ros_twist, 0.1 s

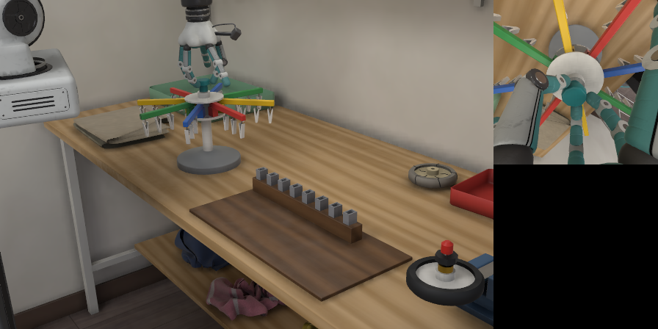R 502 242 1005, 0 0 -100, -100 10 0, 32, tips 0 -26 147, 113 -36 129, 14 17 147, -13 20 147, -113 -37 129. Base. Camera 73 -1281 1387, 31 88 -36, 94 -35 -5

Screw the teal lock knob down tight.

twist: {linear: {x: -0.003, y: 0.006, z: 0.000}, angular: {x: -0.02, y: 0.02, z: -1.96}}
gripper: {position: 0.015}
thumb: {thumb_x: 0.000, thumb_y: 0.093, thumb_z: -0.058}
index: {index_x: -0.020, index_y: 0.010, index_z: 0.010}
middle: {middle_x: -0.040, middle_y: -0.064, middle_z: -0.050}
ring: {ring_x: 0.052, ring_y: -0.059, ring_z: -0.048}
little: {little_x: 0.030, little_y: 0.010, little_z: 0.030}
cmd_vel: {linear: {x: 0.000, y: 0.000}, angular: {z: 0.00}}
